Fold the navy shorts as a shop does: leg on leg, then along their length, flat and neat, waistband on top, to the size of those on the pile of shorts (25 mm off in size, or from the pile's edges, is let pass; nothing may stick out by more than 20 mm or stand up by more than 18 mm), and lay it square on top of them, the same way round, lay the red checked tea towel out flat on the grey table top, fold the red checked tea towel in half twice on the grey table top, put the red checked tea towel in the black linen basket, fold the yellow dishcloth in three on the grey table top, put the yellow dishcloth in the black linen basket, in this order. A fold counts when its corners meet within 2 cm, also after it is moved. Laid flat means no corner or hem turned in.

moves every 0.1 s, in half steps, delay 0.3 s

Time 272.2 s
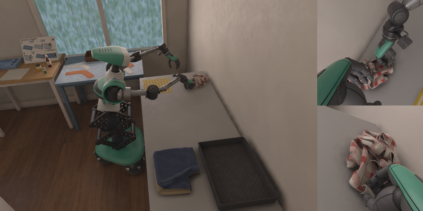C538 R551794675503600502567496574007t516542620i521562624m504565624r487565622l472567609e474743598 L521749706507600496412508547045t515483624i521424625m504423625r487423622l472421609e429739755

Rr500498500l500498500
Rt500497501r500499500l500499500
R500506497t500495501i500503501m500501500r500502500l500502500
Rt500496501r500502500l500502500
Rt500502500i500501501m500499500r500499500l500499500
Rt500507499i500498500m500498500r500499500l500499500
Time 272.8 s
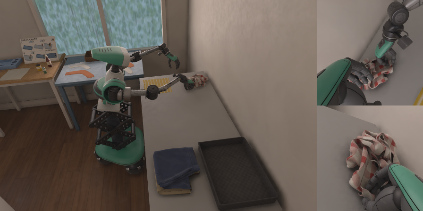C538 R551794675503600503567496574014t516535623i520562624m504564624r487561622l472563609e473743598 L521749706507600496412508547045t515483624i521424625m504423625r487423622l472421609e429739755

Rt501510497i500497499m500497499r500499500l500499500
R501506498t502516494i500492498m500495499r500499500l500499500
Rt502516494i500491498m500495499r500498500
Rt502516493i500490497m500495498
Rt502517492i500489496m501494498r500498500l500498500
Rt502518492i500488496m501493498r500498500
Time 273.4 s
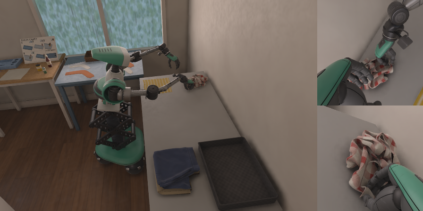C538 R551794675503600503567496574003t516543621i521560624m504562624r487561622l472562609e474743597 L521749706507600496412508547045t515483624i521424625m504423625r487423622l472421609e429739755

Rl500498500
Ri499488496
R498506499t502518491i499487496m500492497r500499500l500498500
hold
Rt502519491r500499500
Ri499487495
Ri499486495r500499500
Rl500499500
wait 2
R500490497m500492497
